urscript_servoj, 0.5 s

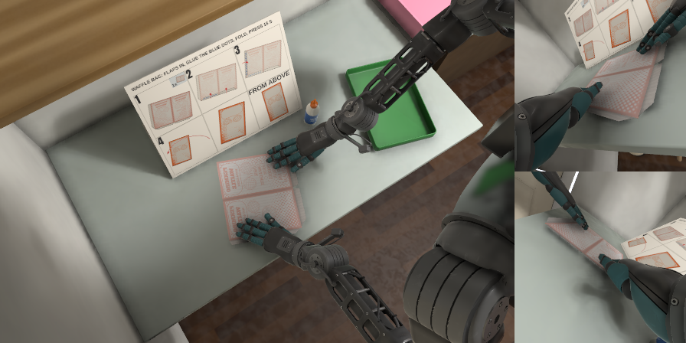R joints 52 28 -113 84 -11 -17 76, 411 -10 855, 9 11 -99, 55 82 14, 28, tips 55 104 74, 27 141 101, 4 153 102, -18 145 98. L joints -35 13 -14 106 -36 -34 54, 318 230 855, 14 3 -99, -97 -19 -15, 28, tips 57 -104 74, 27 -141 100, 5 -154 102, -18 -145 98. Torso joints 670. Base. Camera 195 457 2070, 23 -27 -94, -76 -65 0
servoj([0.9041, 0.4907, -1.9710, 1.4692, -0.1845, -0.3014, 1.3252]) # right
rq_move(181) # right
set_thumb([0.055, 0.104, 0.074]) # right
set_index([0.027, 0.141, 0.101]) # right
set_middle([0.004, 0.153, 0.102]) # right
set_ring([-0.018, 0.145, 0.098]) # right
servoj([-0.6079, 0.2247, -0.2382, 1.8496, -0.6210, -0.5880, 0.9424]) # left
rq_move(179) # left
set_thumb([0.057, -0.104, 0.074]) # left
set_index([0.027, -0.141, 0.100]) # left
set_middle([0.005, -0.154, 0.102]) # left
set_ring([-0.018, -0.145, 0.098]) # left
set_torso([0.670])
set_base([0.000, 0.000, 0.0000])

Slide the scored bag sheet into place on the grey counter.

servoj([0.8679, 0.4955, -1.9488, 1.4464, -0.2192, -0.2873, 1.3290]) # right
rq_move(179) # right
set_index([0.027, 0.144, 0.095]) # right
set_ring([-0.017, 0.145, 0.098]) # right
servoj([-0.6151, 0.2064, -0.2317, 1.8199, -0.6529, -0.5576, 0.9618]) # left
set_thumb([0.056, -0.104, 0.074]) # left
set_index([0.027, -0.144, 0.095]) # left
set_middle([0.005, -0.153, 0.103]) # left
set_base([0.000, 0.000, -0.0001])
